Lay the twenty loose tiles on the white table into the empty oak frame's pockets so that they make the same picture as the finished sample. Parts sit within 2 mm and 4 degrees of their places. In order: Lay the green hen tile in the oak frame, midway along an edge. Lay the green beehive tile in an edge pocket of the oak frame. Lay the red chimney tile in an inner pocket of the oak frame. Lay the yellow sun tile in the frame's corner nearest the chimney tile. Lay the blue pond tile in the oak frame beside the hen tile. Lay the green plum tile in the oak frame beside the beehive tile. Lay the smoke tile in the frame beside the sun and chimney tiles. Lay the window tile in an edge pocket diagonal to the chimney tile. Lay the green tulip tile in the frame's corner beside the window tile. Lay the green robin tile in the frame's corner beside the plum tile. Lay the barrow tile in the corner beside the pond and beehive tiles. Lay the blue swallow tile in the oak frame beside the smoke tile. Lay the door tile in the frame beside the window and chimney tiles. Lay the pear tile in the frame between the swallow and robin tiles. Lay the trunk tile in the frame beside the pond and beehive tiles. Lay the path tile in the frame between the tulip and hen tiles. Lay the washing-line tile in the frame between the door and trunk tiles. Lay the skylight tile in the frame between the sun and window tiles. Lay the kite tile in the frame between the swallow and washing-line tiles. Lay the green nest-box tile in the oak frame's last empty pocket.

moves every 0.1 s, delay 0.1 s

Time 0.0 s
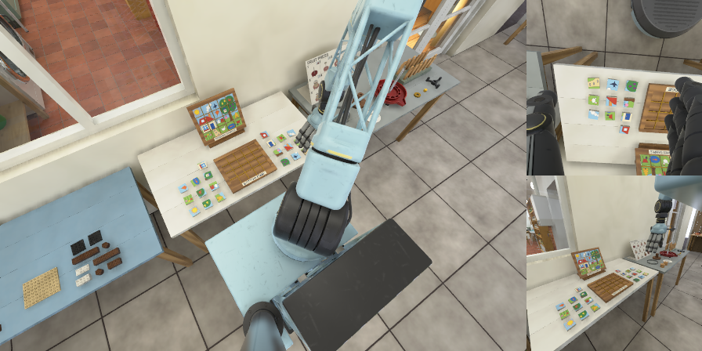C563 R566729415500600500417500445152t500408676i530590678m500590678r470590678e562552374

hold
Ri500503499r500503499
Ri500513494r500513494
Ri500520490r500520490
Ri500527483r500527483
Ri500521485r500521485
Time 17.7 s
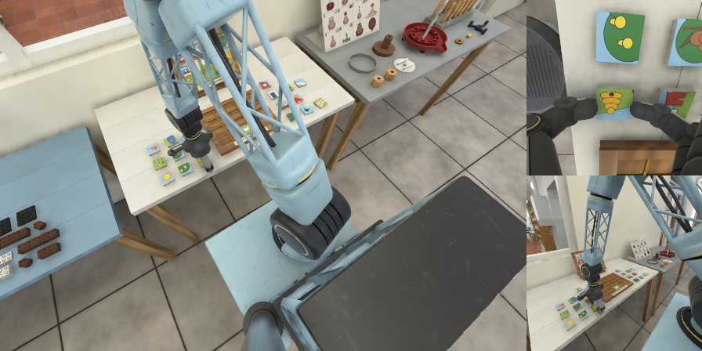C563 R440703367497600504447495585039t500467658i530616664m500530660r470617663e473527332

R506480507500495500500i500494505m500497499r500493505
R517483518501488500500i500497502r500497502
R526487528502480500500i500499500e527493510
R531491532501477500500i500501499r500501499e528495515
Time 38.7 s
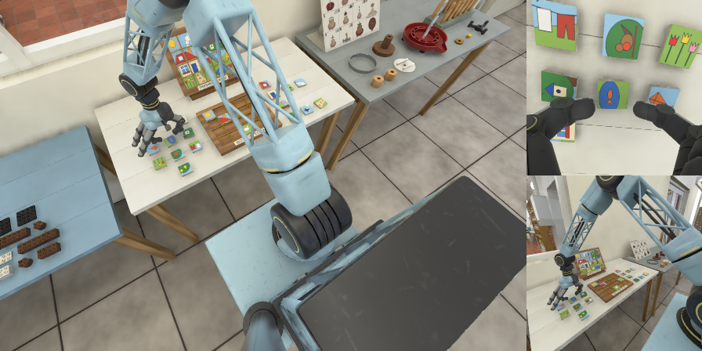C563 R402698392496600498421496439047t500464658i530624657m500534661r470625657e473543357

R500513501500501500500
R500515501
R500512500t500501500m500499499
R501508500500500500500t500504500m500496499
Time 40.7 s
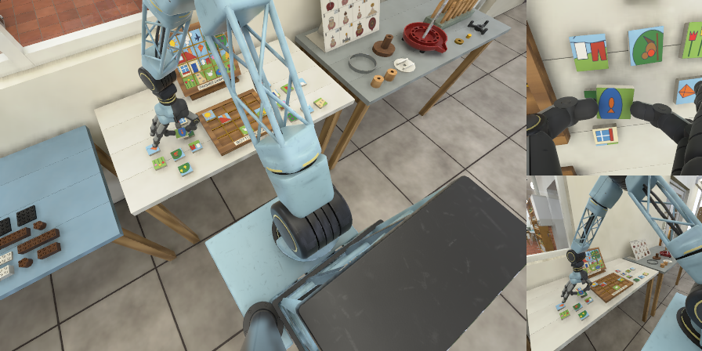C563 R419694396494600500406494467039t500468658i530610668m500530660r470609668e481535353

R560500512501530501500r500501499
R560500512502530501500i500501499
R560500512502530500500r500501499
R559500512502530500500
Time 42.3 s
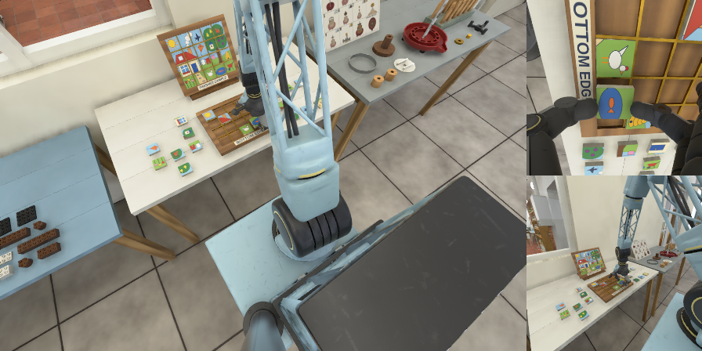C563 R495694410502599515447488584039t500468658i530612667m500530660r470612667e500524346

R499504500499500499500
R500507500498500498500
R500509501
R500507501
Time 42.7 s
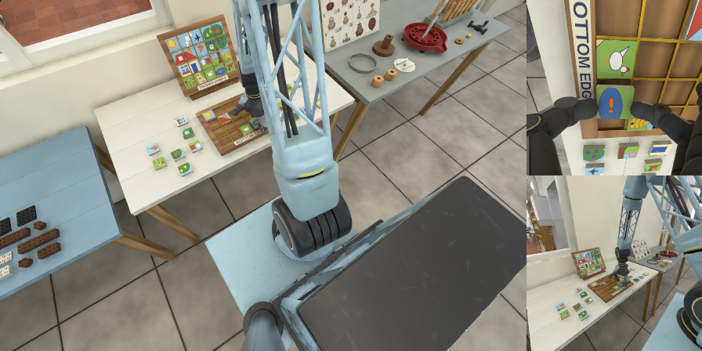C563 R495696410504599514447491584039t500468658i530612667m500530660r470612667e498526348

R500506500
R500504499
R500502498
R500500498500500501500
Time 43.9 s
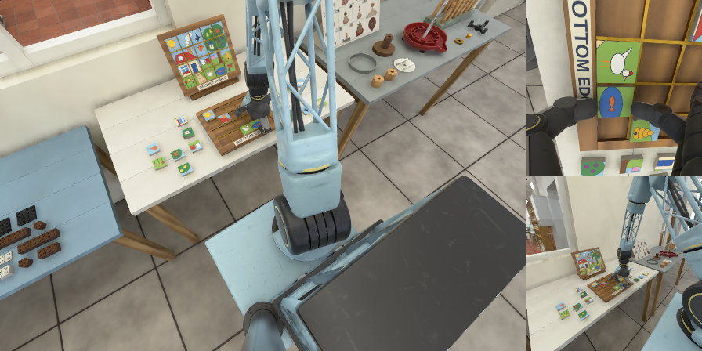C563 R495700410497599510448490585041t500467658i530609669m500531660r470613666e506527353

Ri500508494r500508494
Ri500515488r500506496
R500497500i500511491r500504497
R501493500r500502498
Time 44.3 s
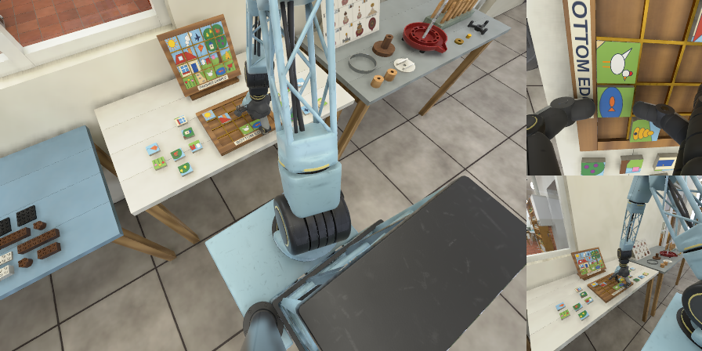C563 R495699410497599510448490585047t500464658i530619662m500534660r470623658e506527353

R504490501r500501499
R510489503499501500500e504494493
R528490510498502500500
R546492518498503500500
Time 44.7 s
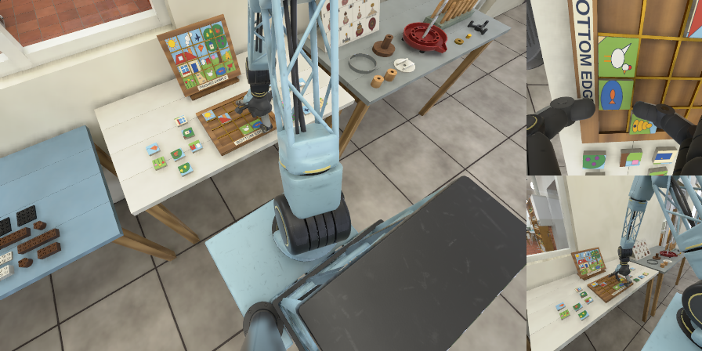C563 R498695411497600509448491585047t500464658i530624657m500534660r470624657e509525351

R557497522498504500500
R558502522498504500500
R556506520498503500500
R553508519498503500500
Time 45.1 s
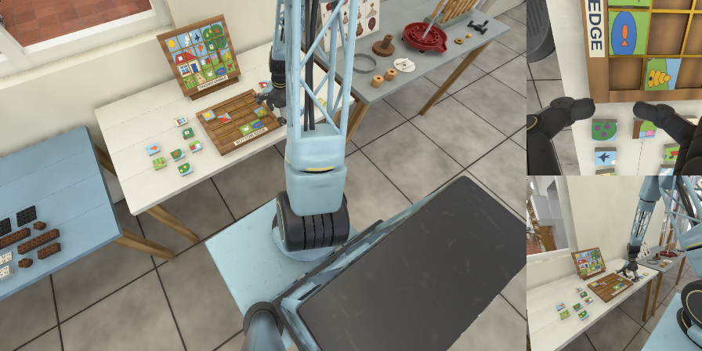C563 R521695420497600506453493588047t500464658i530624657m500534660r470624657e523528357

R539507514498503500500
R523506509
R510503504
hold
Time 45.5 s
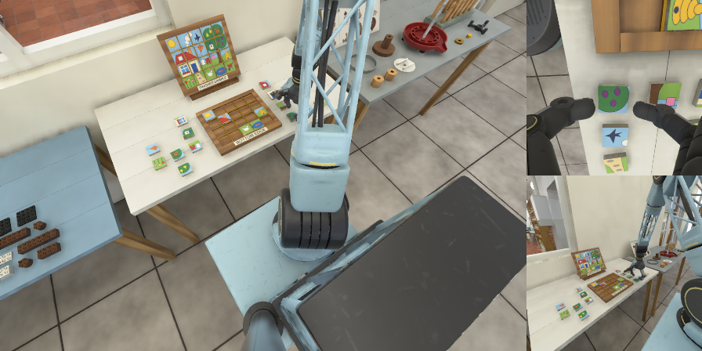C563 R536698425497600504455496589047t500464658i530624657m500534660r470624657e530531361

hold
hold
R500500500
R500501500
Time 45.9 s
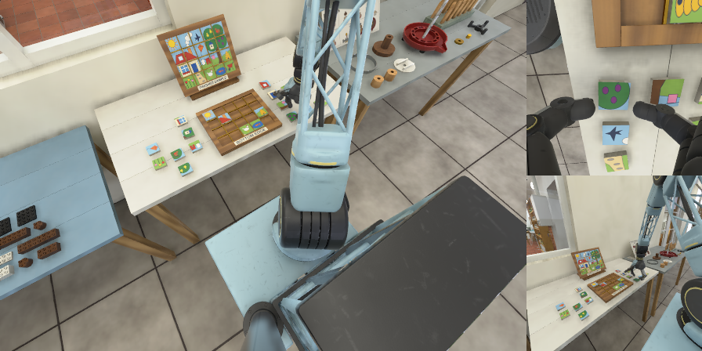C563 R536698425498600504455495589047t500464658i530624657m500534660r470624657e530531361

R500506500
R500512500
R500514500
R500512500t500501500m500498500
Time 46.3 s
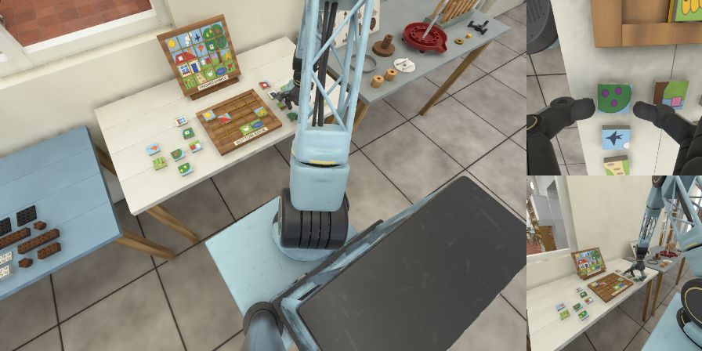C563 R536702425498600504455496589047t500464658i530624657m500534660r470624657e530534364

R500508500t500504500m500495500
R500505500m500495500
Rm500495500
Rt500505500m500499500
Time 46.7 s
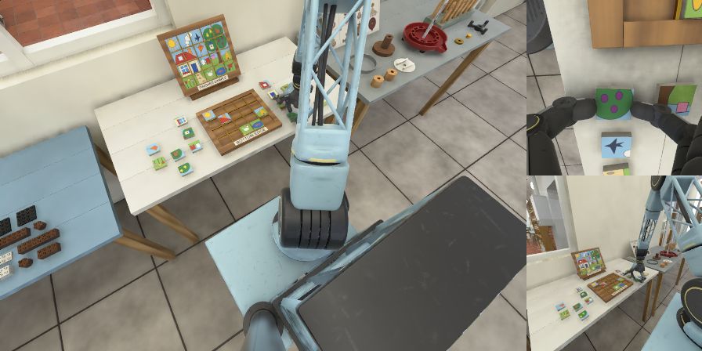C563 R536704425498600504455495589040t500467658i530624657m500530660r470624657e530535365

Rt500502499m500497499r500499501
Rt500503499i500496504m500494498r500493506
R500500500i500492506m500495498
R500495500t500502499i500491507r500492506
R500490500r500492506
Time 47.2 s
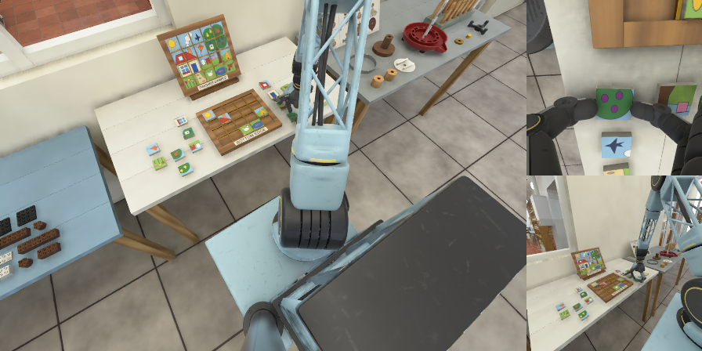C563 R536704425498600504455495589039t500468658i530617664m500530660r470619662e530535365

R497483501500502499500m500496498r500493505
R493481502500507499500i500505496m500497499r500494504
R483483506501515499500t500502499
R475488508501523499500i500507495r500499500
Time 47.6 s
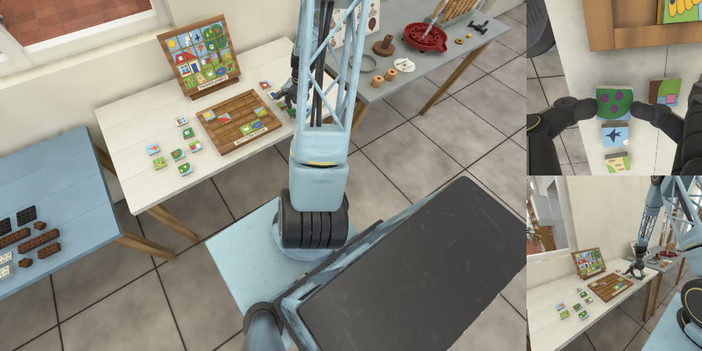C563 R534697425499600504462495592039t500467658i530610669m500530660r470610668e527532361

R470491509501527498500r500501499
R470494509501528498500r500502499
R471497510501527498500i500503497r500502499
R471500510501527498500
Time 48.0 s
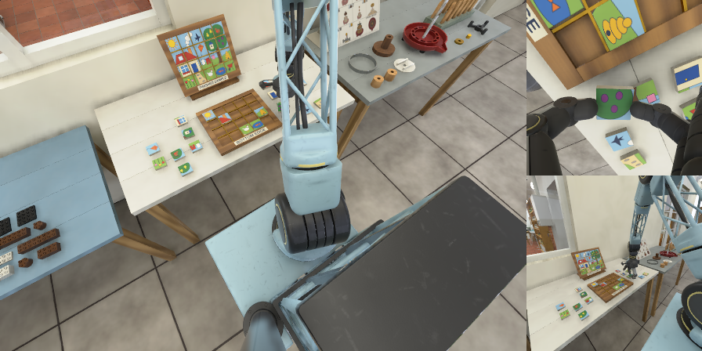C563 R521694430503600506505494600039t500467658i530616665m500530660r470611667e508531359

R469500510501528497500
R468499510501529497500t500501499i500504497r500501499
R468500510501530497500e449516497
R467501512500532497500e448520497
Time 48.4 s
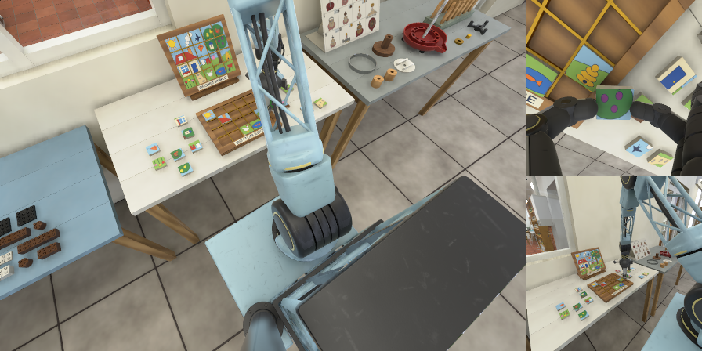C563 R510693434508600505541492591039t500467658i530613667m500530660r470612667e493535359

R462501513500535497500e446525498
R462502512500534497500
R471502509500526497500
R483502506499516498500
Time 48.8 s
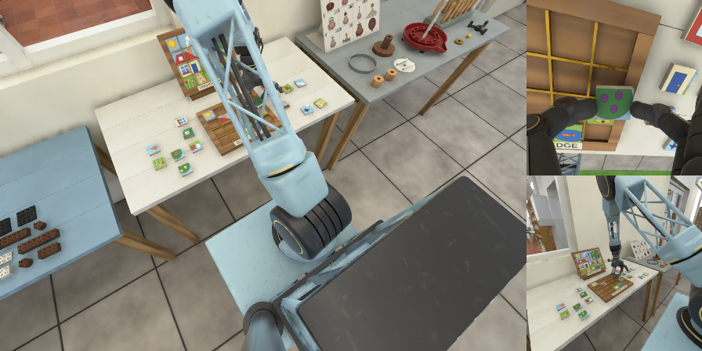C563 R494694439514599499581489558039t500467658i530616664m500530660r470612666e469547358

R494500503500507500500
R499500501500502500500
hold
R500500500
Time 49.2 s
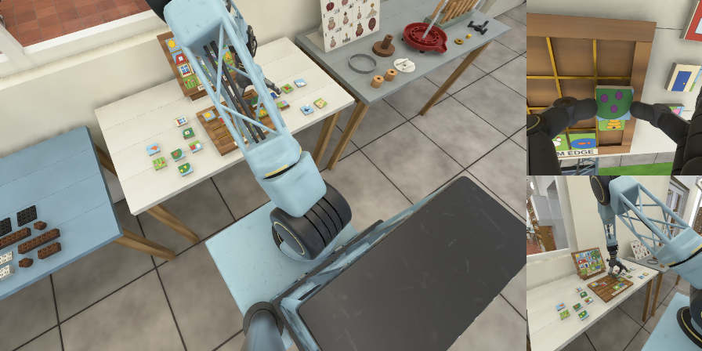C563 R492694440515599498584489552039t500467658i530616664m500530660r470612666e466549358

R500501500
R501504500
R502508500
R502509500499500500500
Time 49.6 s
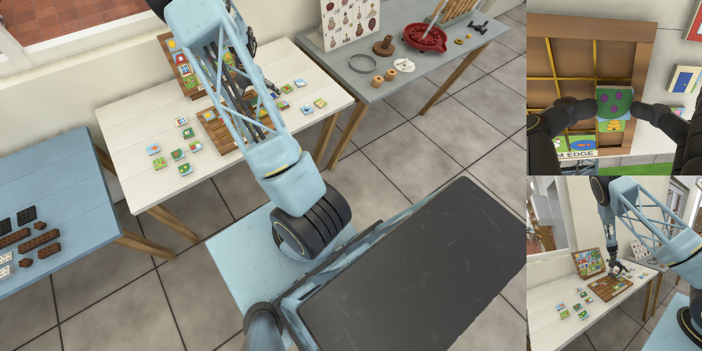C563 R492696440515599498584489552039t500467658i530616664m500530660r470612666e466549358

R500507499
R499505500
R499503500
R499502500
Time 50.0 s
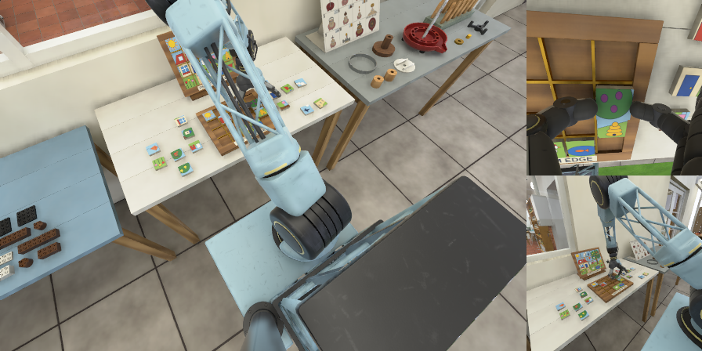C563 R493698440515599497584489553039t500467658i530616664m500530660r470612666e466551360

R498501500501500500500
R499502500504500502500
R500502499505500503500t500501500m500498499
R501501499504500503500t500500501i500501500m500499500
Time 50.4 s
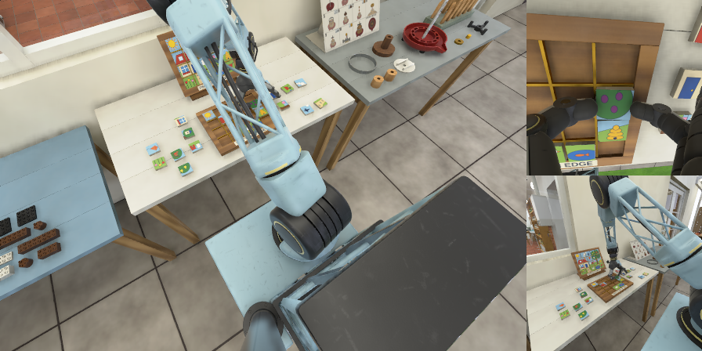C563 R492700440513599501585489552039t500467658i530616664m500530660r470612666e467550360

R501500499503500502500t500499500m500501500
hold
Rt500497500i500503498m500503500r500504497
Rt500497500i500505496m500504500r500508494
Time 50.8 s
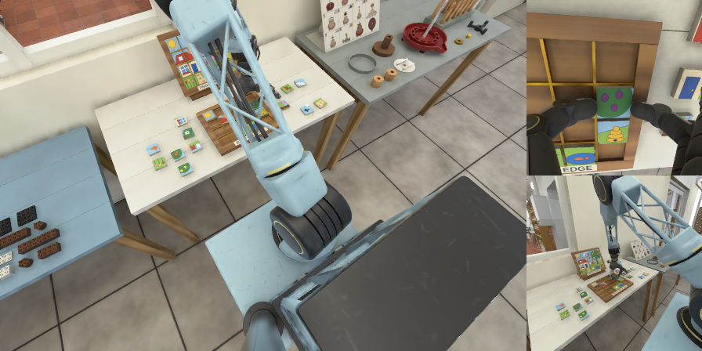C563 R492700440511599503585489552041t500467658i530616664m500531660r470612666e469548359

Ri500506495m500503500r500509493
R500500500i500505495r500508494
R500499500
R500496500i500503498r500503498
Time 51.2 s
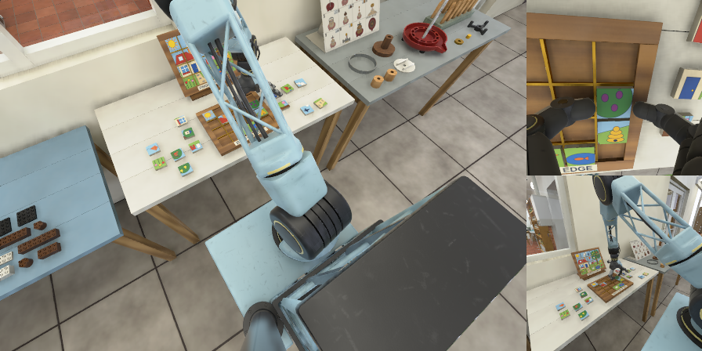C563 R492700440511599503585489552046t500464658i530622659m500534660r470623658e469548359

R501493501500499500500
R504490503500497500500
R511489507500492500500
R525490517500482501500
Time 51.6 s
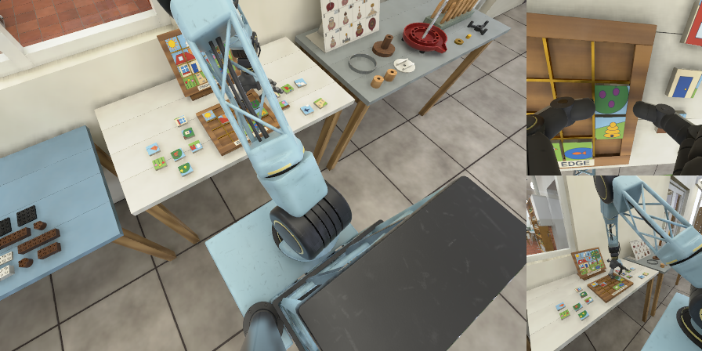C563 R494696441511599504582489557047t500464658i530625657m500534660r470624657e471546359

R537492526500474502500
R543494530499471502500
R542496530499470502500
R540499529500470502500
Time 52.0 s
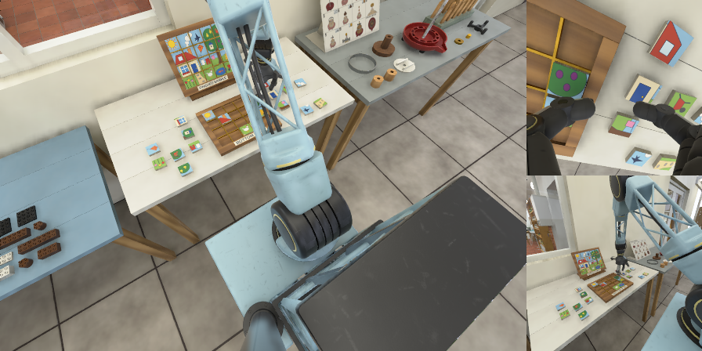C563 R508694451507600506557491582047t500464658i530625657m500534660r470624658e485544365

R542500530500470502500
R543500530500470501500
R544502531499469501500
R545505532499468501500
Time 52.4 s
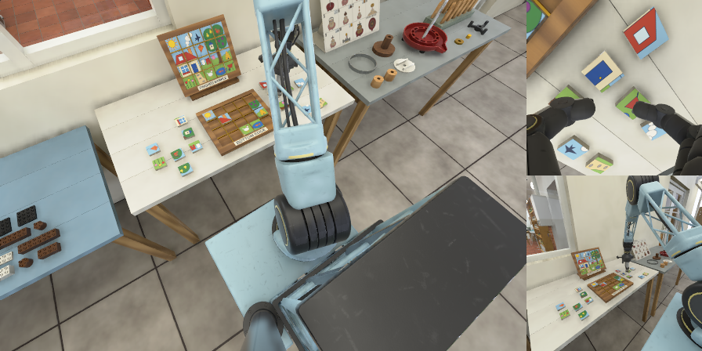C563 R528694466502600506510493599047t500464658i530625657m500534660r470624658e510548377

R547507533499467501500
R547507533499467501500
R538507527500473501500
R525507519500482501500
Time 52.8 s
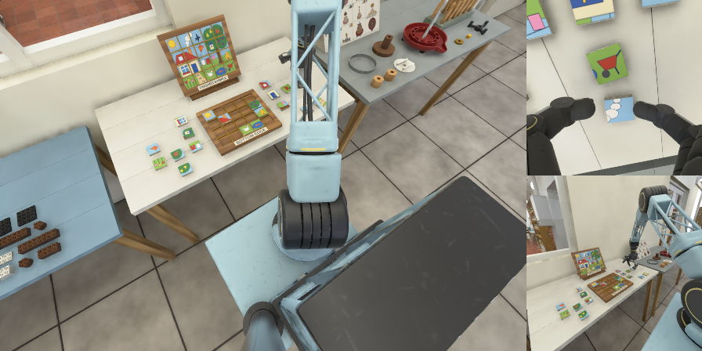C563 R546697478499600504465496593047t500464658i530625657m500534660r470624658e529558386

R512504509501491500500
R504501503501497500500
R500500500
hold
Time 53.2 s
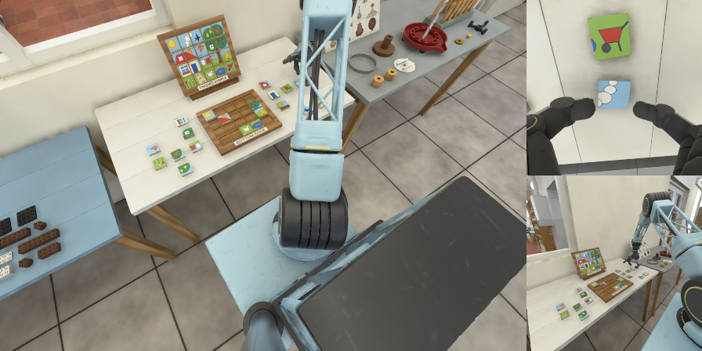C563 R550698481498600504457496590047t500464658i530625657m500534660r470624658e533560387

hold
R499504500
R499510499
R499513499
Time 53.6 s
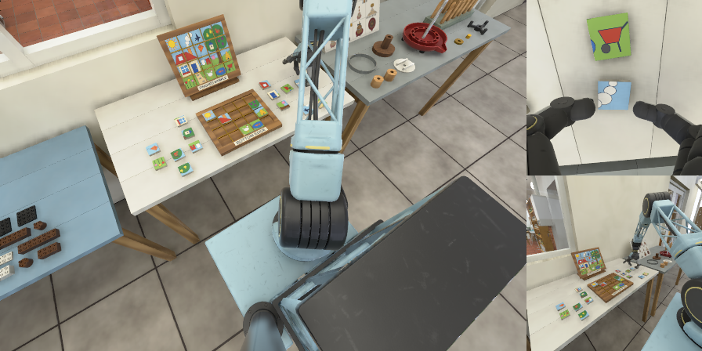C563 R549700481498600504457496590047t500464658i530625657m500534660r470624658e533561388

R500512500
R500509500t500503500m500496500
R500507500t500504500
Rm500495500
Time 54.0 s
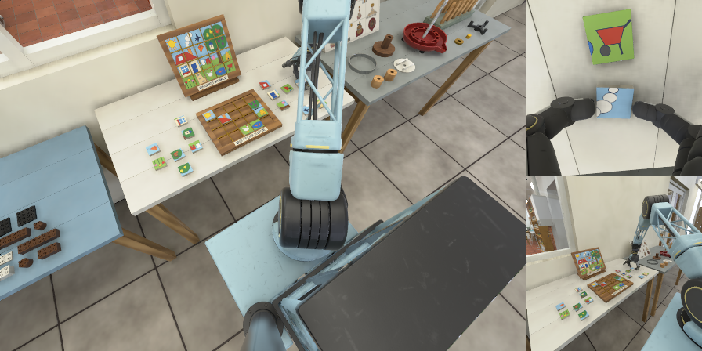C563 R549704481498600504457496590044t500465658i530625657m500532660r470624658e533563389

Rt500504500m500495500
Rt500502500m500498499
Rt500503499i500495504m500495498r500498502
Ri500493506r500493506
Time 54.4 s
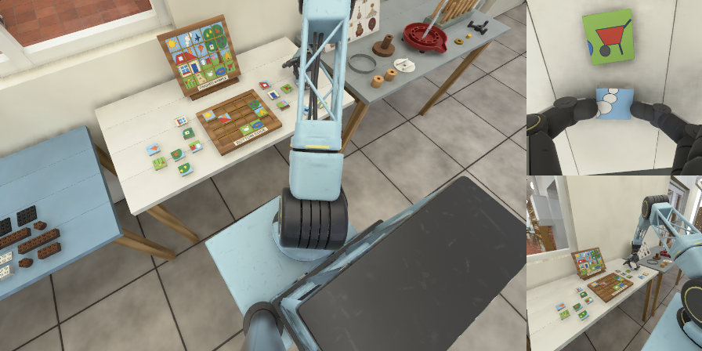C563 R549704481498600504457495590039t500467658i530624657m500530660r470624658e533563389

R500497500i500492506r500492507
R500492500i500492506m500496498r500493505
R497485498500499500500i500492506
R493480496500497500500i500494505m500497499
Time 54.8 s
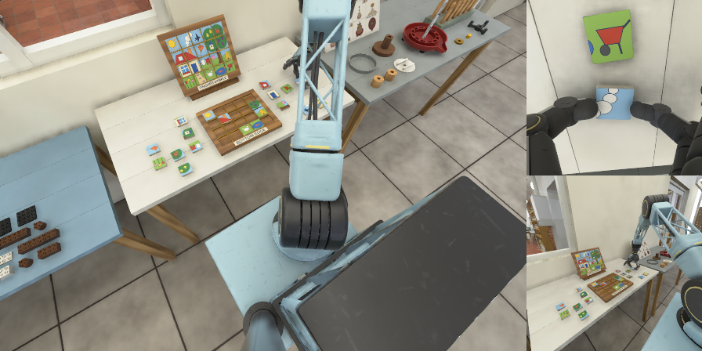C563 R549702481498600504457495590039t500468658i530615665m500530660r470614666e533563389

R478480489501489500500i500496503r500504497e488480487
R460483479501480499500t500502499i500498501e483474482
R447488472502474499500i500500499e483473480
R445494471502473499500r500505496
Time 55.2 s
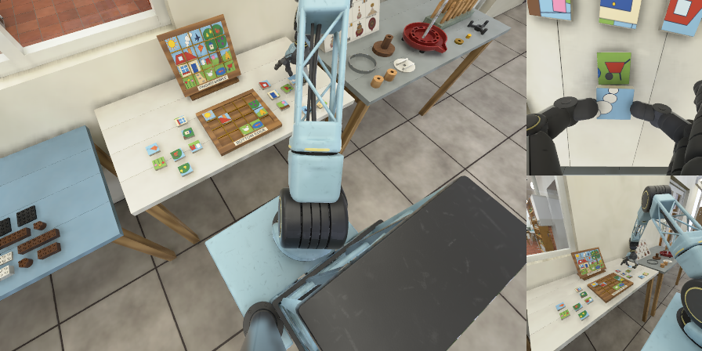C563 R537695475498600505439495579039t500468658i530609669m500530660r470613667e529554383

R445499471501473500500i500502499
R444500472501473500500i500502499
R445499472502473500500r500504497
R446499471502473501500
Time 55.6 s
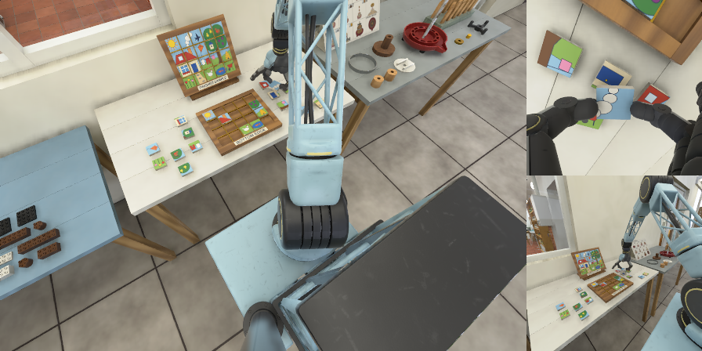C563 R514694463496600507413493549039t500468658i530612667m500530660r470614666e523546376

R445500471501473501500
R446500471501473501500
R445499472501474501500
R446499472502474502500
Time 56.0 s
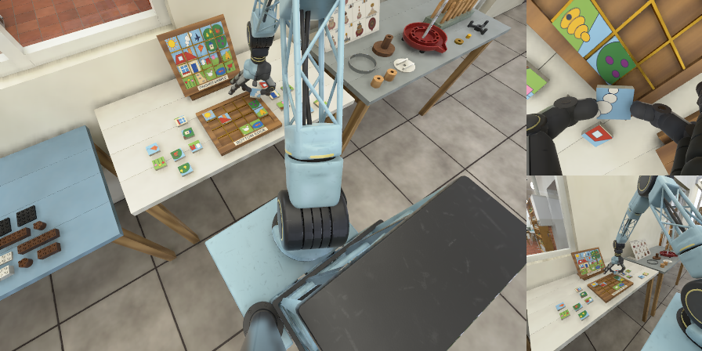C563 R488694449492599507401492506039t500468658i530612667m500530660r470617663e517540371

R445500472501473502500
R446500471501473502500
R447500472501474502500
R448500473501475502500
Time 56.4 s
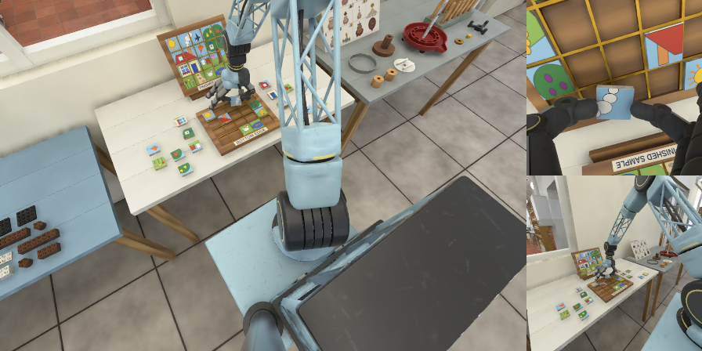C563 R465694438488599505406490467039t500468658i530612667m500530660r470617663e513539369

R459500479501480502500
R473501486500486501500
R487500493500493501500
hold
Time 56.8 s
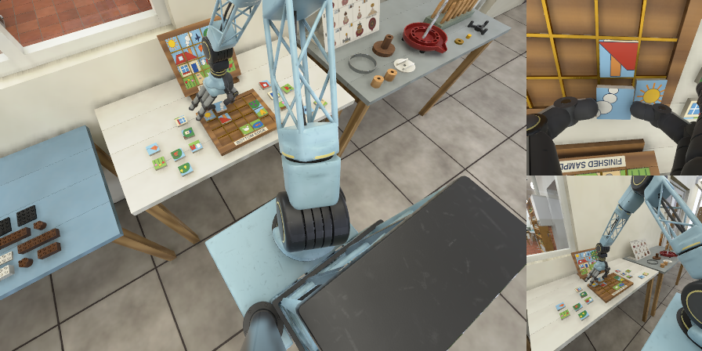C563 R452694431486599503416489447039t500468658i530612667m500530660r470617663e510540369

hold
R501500500
hold
R500503500
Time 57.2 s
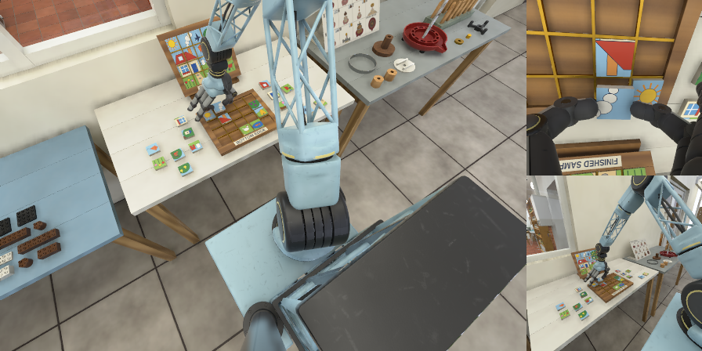C563 R452694431485599503416489447039t500468658i530612667m500530660r470617663e510540370

R500508500500500499500
R500510500501500498500
R500509500
R500506500
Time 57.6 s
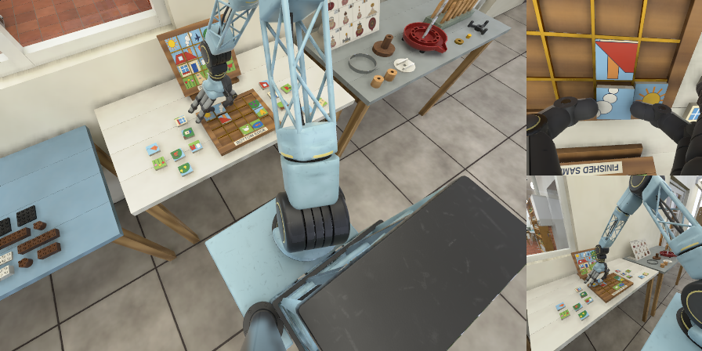C563 R452698431487599503416491447039t500468658i530612667m500530660r470617663e509541370

R501504500
R501502500
R502501499
R501501500498500499500
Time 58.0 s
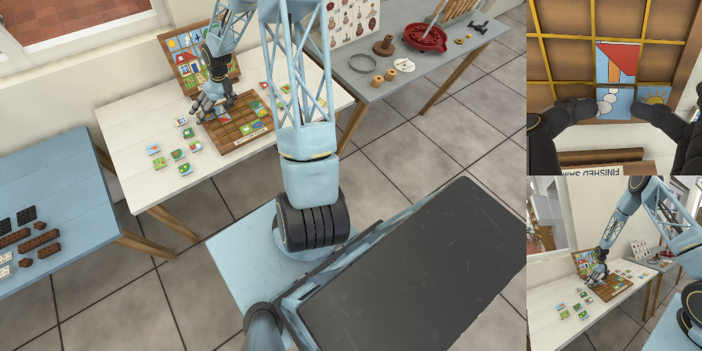C563 R452699431487599504416491447039t500468658i530612667m500530660r470617663e508542371

R500502501495500497500i500501499m500497499
R499502501495500497500t500501500i500501500m500499500
R500502501496500498500t500499500i500500501m500500499
R500501500i500499501m500501500
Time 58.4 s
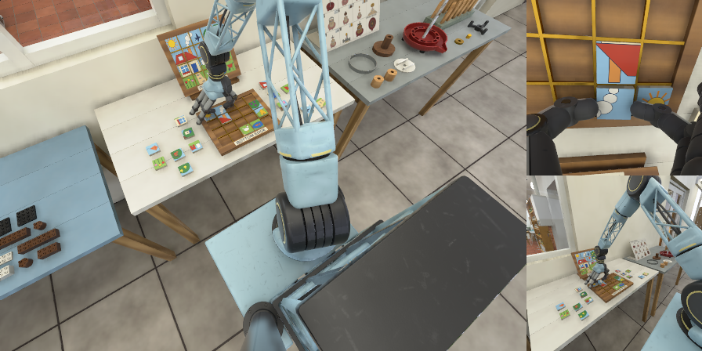C563 R452700431490600498415491448039t500468658i530613666m500531661r470617663e507544373

R500500500499500499500t500498500i500499500
Rt500498500i500502498m500501500
Rt500497500i500509493m500503500r500504497
Rt500497500i500509493r500505495
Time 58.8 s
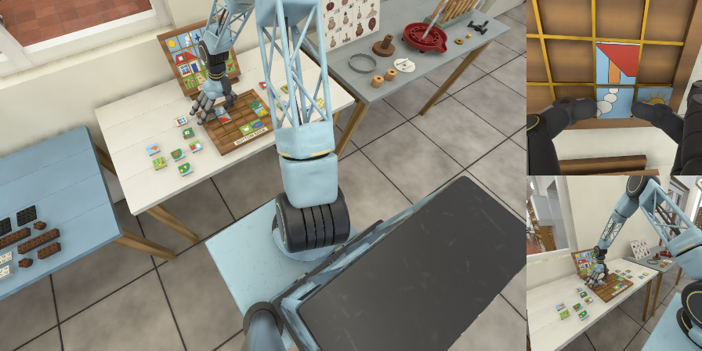C563 R452700431491600497415491448043t500466658i530610669m500532660r470618663e506545374

Ri500508494r500505495
R500497500i500506495r500505496
R500494500i500513489r500506495
R498491499500502500500i500511490r500504497
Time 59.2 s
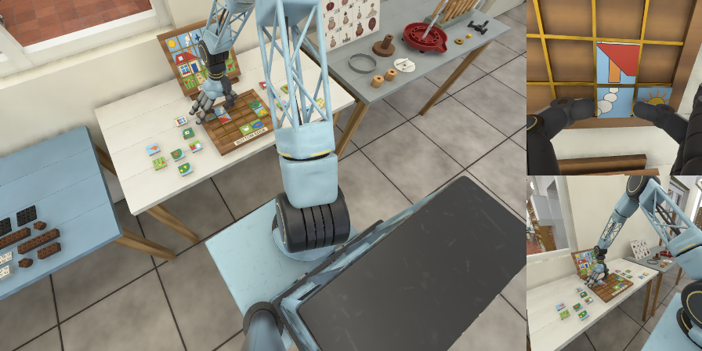C563 R452699431491600497415491448047t500464658i530616664m500534660r470621661e507545373

R495489498500505500500r500504496
R484490496500516499500i500505496
R472491493500529499500i500505496
R462493490500537499500
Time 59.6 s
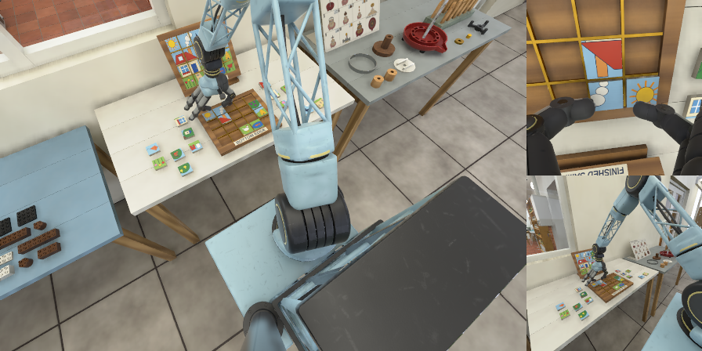C563 R445695430491600499405491469047t500464658i530624658m500534660r470624657e500542369

R462496489499539498500i500501499
R462499489499539498500i500501499
R461502489499539498500e451503477
R461502489500540498500
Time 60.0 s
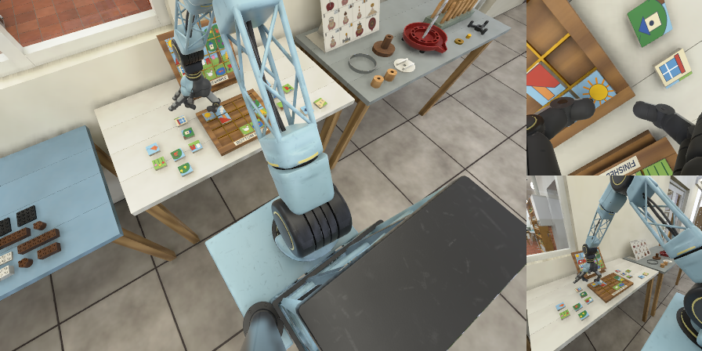C563 R430694425494600502404493526047t500464658i530623658m500534660r470625657e481541360

R460504489499540499500
R460505489499541499500
R463507490499539499500
R471507492500529499500
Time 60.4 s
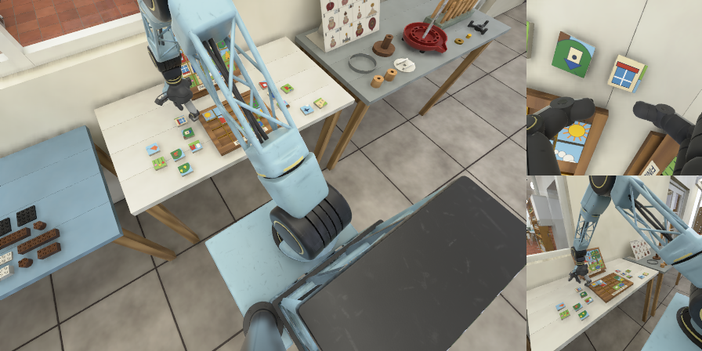C563 R413696421497600503435495576047t500464658i530623658m500534660r470625657e462546351

R482506495500518500500
R492503498500508500500
R498501500500502500500
R500499500
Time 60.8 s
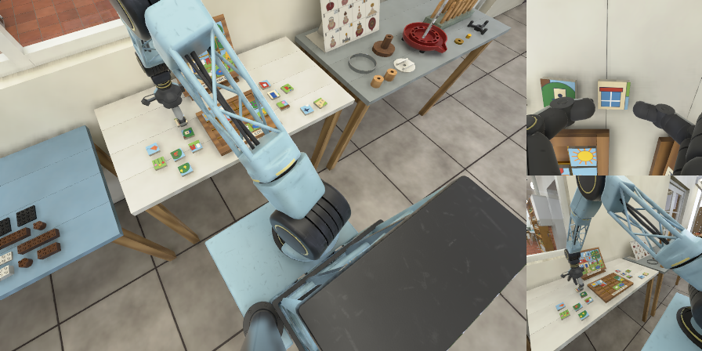C563 R408698420498600504449496586047t500464658i530623658m500534660r470625657e457549349

hold
hold
R500501500
R500507500
R501512500
